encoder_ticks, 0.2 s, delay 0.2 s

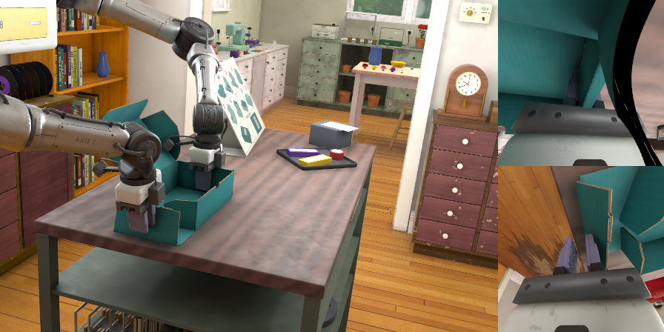R joints 58 36 -89 94 69 -65 -120, 487 -141 908, 0 19 -98, 1 98 19, 18. L joints 69 35 -108 91 70 -62 -118, 491 188 884, 0 0 -100, 2 100 0, 9. Torso joints 487. Base. Camera 966 -1057 1371, -26 91 -31, 95 30 8
2713,2463,1033,3118,2829,1307,682,18,2834,2449,822,3082,2847,1348,711,9,487,0,0,2048

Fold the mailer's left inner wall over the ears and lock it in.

2657,2487,1063,3083,2882,1421,584,18,2831,2449,820,3082,2844,1350,711,8,487,0,0,2048
